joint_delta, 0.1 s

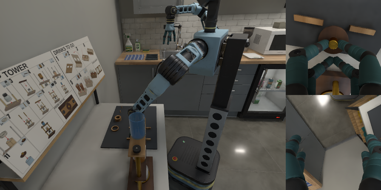R joints 149 43 -121 113 -48 89 147, 379 -160 478, 0 0 -100, 0 100 0, 112, tips 19 -66 131, 19 66 131, -19 66 131, -19 -66 131. L joints 46 98 -101 99 86 -35 42, 238 533 43, 0 0 -100, -77 -63 0, 12, tips 18 14 130, 19 -14 131, -19 -5 130, -19 6 130. Torso joints 782. Base. Camera -142 1022 719, 49 -71 -50, -84 -55 -3

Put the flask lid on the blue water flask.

R501501500501500500500500 L519570535563508444486488t500490496i500516494m500514493r500486493 B500500500
